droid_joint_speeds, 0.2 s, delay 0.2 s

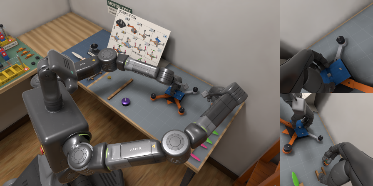R joints 114 35 -95 43 122 -74 -46, 677 -286 141, 0 0 -100, 61 79 0, 32, tips 15 23 124, 24 70 125, 7 70 125, -10 40 66, -21 39 60. L joints 105 -5 -93 57 59 -83 85, 650 -67 46, 2 -2 -100, -94 -34 -2, 41, tips 15 -18 124, 21 -73 126, 4 -76 126, -12 -70 121, -28 -72 109. Torso joints 187. Base. Camera 44 -594 935, 37 54 -76, 82 -57 0

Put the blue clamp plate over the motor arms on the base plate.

[0.00, 0.00, 0.00, 0.00, 0.00, 0.00, 0.00, 0.67, 0.000, 0.000, 0.000, 0.000, 0.000, 0.000, 0.000, 0.000, 0.000, 0.000, 0.000, 0.000, 0.000, 0.000, 0.000, -0.01, 0.00, 0.00, -0.01, 0.00, 0.01, 0.00, 0.72, 0.000, 0.010, 0.000, 0.000, -0.009, -0.001, 0.000, -0.005, 0.000, 0.000, -0.005, 0.000, 0.000, -0.008, 0.000, 0.000, 0.000, 0.000, 0.00]
